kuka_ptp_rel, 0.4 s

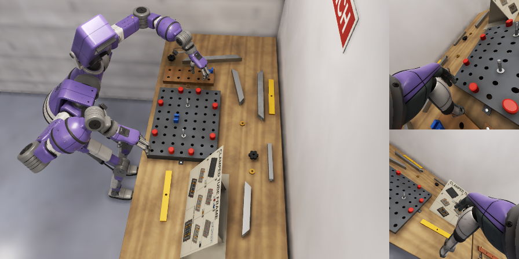R joints 92 108 -27 125 -76 82 -155, 346 -381 367, 0 0 -100, 100 0 0, 96, tips 15 -12 123, 21 106 124, 4 106 125, -13 107 122. L joints 103 66 -78 103 79 -53 8, 551 248 133, 0 0 -100, -86 51 0, 62, tips 15 -8 124, 24 -85 125, 6 -85 126, -10 -40 66. Torso joints 404. Base. Camera 683 -1081 1529, -7 56 -82, 100 9 -2

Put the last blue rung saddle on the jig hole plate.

R: PTP_REL {A1 -0.02, A2 0.00, A3 -0.11, A4 0.05, A5 -0.06, A6 -0.08, A7 0.03}
L: PTP_REL {A1 -0.19, A2 1.02, A3 -2.44, A4 -7.83, A5 -6.32, A6 2.33, A7 10.30}
L: GRIP(61.8)
